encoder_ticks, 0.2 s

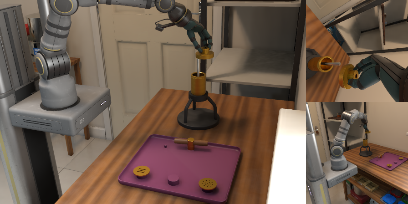R joints 29 23 56 88 -12 34 -53, 571 175 295, 45 -19 -88, 38 92 0, 25, tips 13 21 105, 17 58 105, 4 59 105. Torso joints 521. Base. Camera 856 -967 636, -36 84 -42, 93 37 -5
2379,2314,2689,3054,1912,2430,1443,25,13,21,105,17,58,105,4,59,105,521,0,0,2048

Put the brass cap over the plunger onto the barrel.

2388,2312,2705,3058,1922,2432,1425,10,14,38,100,17,49,103,3,53,104,521,0,0,2048
